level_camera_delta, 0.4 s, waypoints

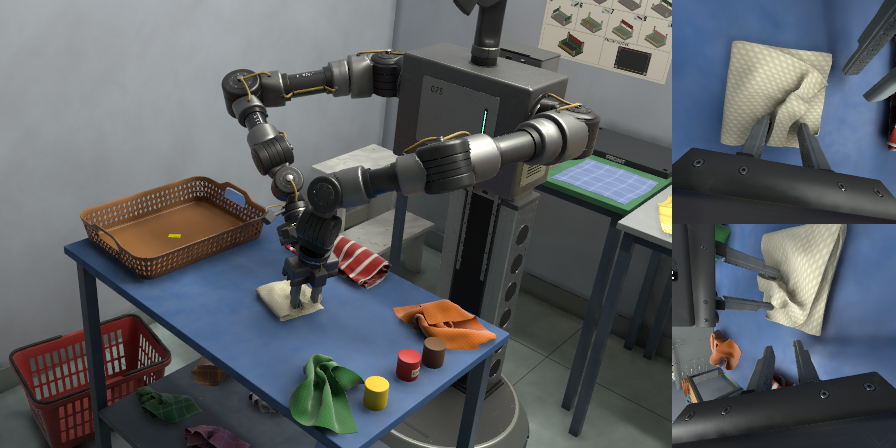R 10 907 1504, 36 72 -59, -70 63 33, 27. L -7 929 1401, -10 98 18, 86 0 51, 40. Base. Camera 947, 3 47 88, 100 -7 0

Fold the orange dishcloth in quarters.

R500500500 L538419443500498500500 B500500500
